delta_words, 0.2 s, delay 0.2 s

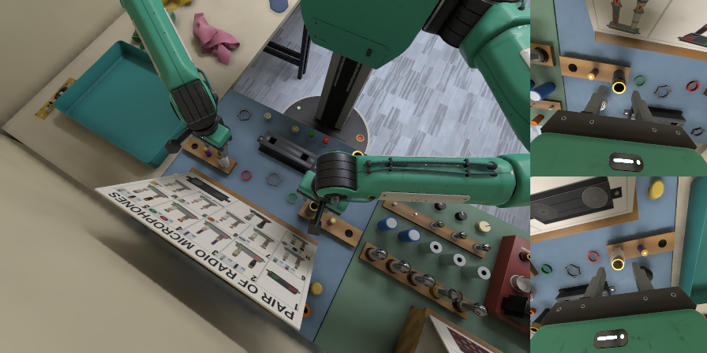R -164 610 303, -1 100 0, -84 -1 54, 50. L 112 618 142, 0 100 -1, -85 0 53, 50. Base. Camera 745, -4 94 33, 100 4 0

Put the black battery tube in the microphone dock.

R right 0 L left 1 down 45 near 2 B500500500
